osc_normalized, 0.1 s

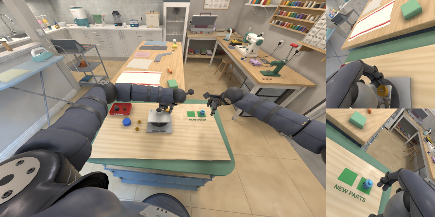R 667 -67 163, 0 0 -100, 97 26 0, 59, tips 14 9 124, 24 84 126, 6 83 125, -10 40 66, -21 39 59. L 590 187 131, 0 0 -100, -59 -80 0, 27, tips 15 -25 124, 24 -68 125, 6 -68 125, -10 -40 66, -21 -39 59. Base. Head 22 46. Camera 125 30 648, 65 26 -72, 38 -93 0

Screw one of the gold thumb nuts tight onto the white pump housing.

[0.000, 0.000, 0.000, 0.000, 0.000, 0.000, -0.23, 0.000, 0.000, 0.000, 0.000, 0.000, 0.000, 0.000, 0.000, 0.000, 0.000, 0.000, 0.000, 0.000, 0.000, 0.000, -0.002, 0.000, 0.003, 0.000, 0.000, -0.021, 0.63, 0.000, 0.000, 0.000, 0.000, 0.000, 0.000, 0.000, 0.000, 0.000, 0.000, 0.000, 0.000, 0.000, 0.000, 0.000, 0.000, 0.000, 0.000, 0.000, 0.000]
